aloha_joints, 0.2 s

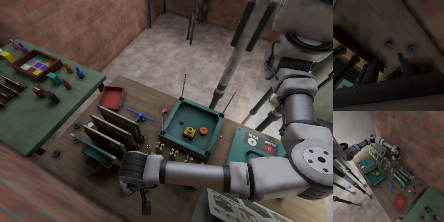R joints -14 97 103 87 82 78 -130, 736 -274 129, -1 0 -100, 84 -54 -1, 44. Torso joints 669. Base. Camera 795 -175 748, -50 -22 -84, -45 89 3
[-0.237, 1.694, 1.797, 1.523, 1.423, 1.356, -2.261, 0.40, 0.669, 0.000, 0.000, 0.000]

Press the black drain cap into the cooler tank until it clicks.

[-0.219, 1.633, 1.859, 1.497, 1.473, 1.290, -2.408, 0.40, 0.669, 0.000, 0.000, 0.000]
